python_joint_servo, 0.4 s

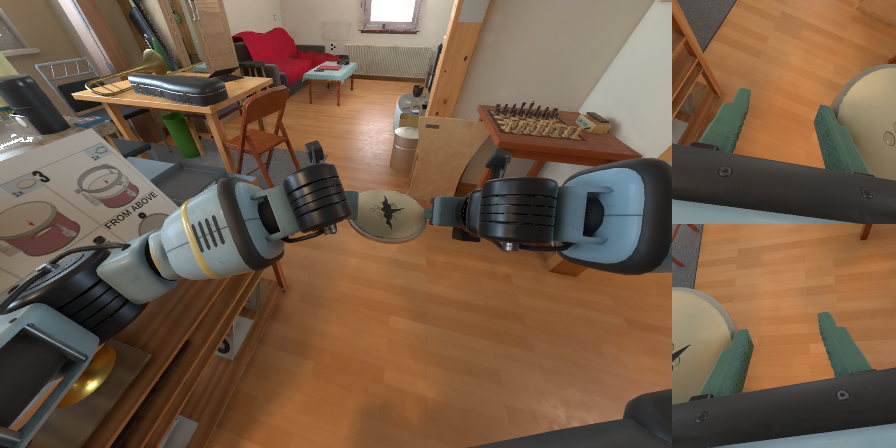R joints 129 60 -98 132 -137 86 90, 540 -285 142, 71 -20 -67, -26 -97 1, 60. L joints 106 9 -72 100 -150 92 66, 598 -46 141, 73 -13 -68, -19 -98 -2, 59. Torso joints 330. Base. Head -8 44. Camera 221 -11 455, 72 -9 -69, -13 -99 0
right.servo_j([2.253, 1.048, -1.705, 2.307, -2.382, 1.493, 1.571])
right.gripper.move(0.060)
left.servo_j([1.843, 0.152, -1.253, 1.744, -2.618, 1.606, 1.160])
left.gripper.move(0.059)
torso.move(0.330)
base.move(0.000, 0.000, 0.000)
head.move(-0.132, 0.764)

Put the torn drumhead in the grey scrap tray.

right.servo_j([2.251, 1.043, -1.699, 2.311, -2.382, 1.470, 1.575])
right.gripper.move(0.062)
left.servo_j([1.840, 0.142, -1.250, 1.747, -2.611, 1.588, 1.160])
left.gripper.move(0.062)
base.move(0.013, -0.015, 0.032)
